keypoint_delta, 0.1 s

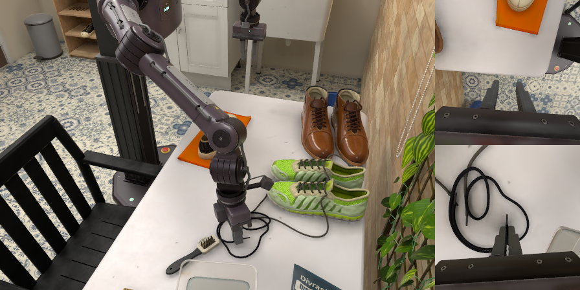R 32 752 559, 11 98 -16, 30 -18 -94, 3. L 99 588 1238, 0 100 0, -95 0 32, 30. Camera 775, -2 63 78, 100 2 0

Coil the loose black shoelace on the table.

R500501498503499494502500503 L500500500
